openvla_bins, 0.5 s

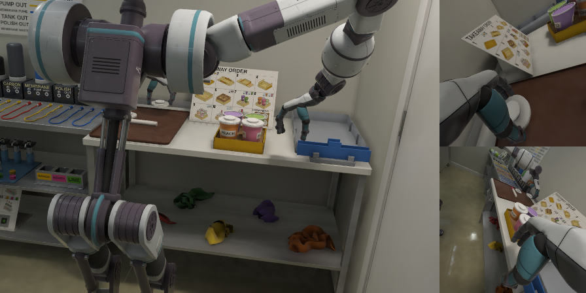R 277 -54 1627, -7 94 35, -73 -28 62, 82, tips 21 7 153, 30 109 155, 6 109 155. L -303 -233 2174, -6 93 37, -95 5 -29, 87, tips 22 -1 153, 30 -107 154, 6 -109 155. Base. Camera 1452, 6 -93 -35

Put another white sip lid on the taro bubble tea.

128 128 128 128 128 128 176 128 128 128 128 128 128 128 128 128 202 121 64 130 105 118 154 128 128 128 128 128 128 128 128 128 128 128 128
